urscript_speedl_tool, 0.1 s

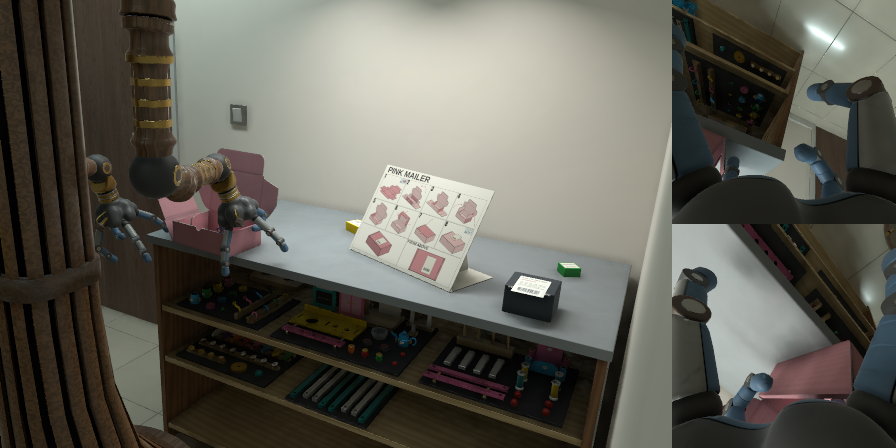R -229 600 1694, 36 91 20, -82 20 54, 195, tips 0 -117 175, 140 0 160, -2 143 159, -34 0 124. L -625 637 1734, 22 96 19, -73 29 -62, 168, tips 0 56 177, 141 0 160, 0 -132 166, -33 0 132. Base. Camera 1447, 1 29 96, 100 -4 0

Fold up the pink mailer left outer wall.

speedl(in_tool([0.000, 0.000, 0.000, 0.00, 0.00, 0.00]), a=5) # right
rq_move(0) # right
set_thumb([0.000, 0.000, 0.000]) # right
set_index([0.000, 0.000, 0.000]) # right
set_middle([0.000, 0.000, 0.000]) # right
set_ring([0.000, 0.000, 0.000]) # right
speedl(in_tool([-0.167, -0.113, -0.085, -0.39, 0.22, 1.24]), a=5) # left
rq_move(22) # left
set_thumb([0.000, 0.000, 0.000]) # left
set_index([0.000, 0.000, 0.000]) # left
set_middle([0.000, 0.000, 0.000]) # left
set_ring([0.000, 0.000, 0.000]) # left
set_base([0.000, 0.000, 0.00])
